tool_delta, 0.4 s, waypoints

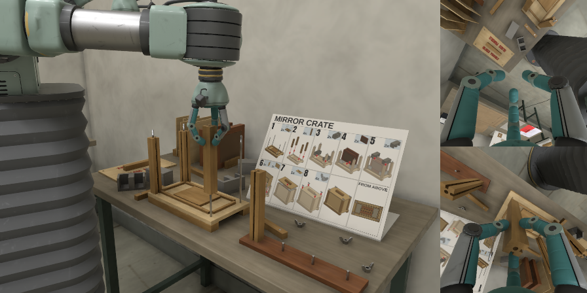R -26 209 841, -2 100 4, -74 -4 68, 22, tips 0 -17 144, 18 9 145, -18 10 145. L -311 -40 1192, 0 100 0, 44 0 -90, 34, tips 0 25 147, 22 -13 147, -22 -12 147. Base. Camera 1261, 0 26 97, 100 1 0

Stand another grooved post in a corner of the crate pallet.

R502497564500500500485t500508496i474495486m526492486 L500500500500500500501t500500500i500501500m500499500 B500500499
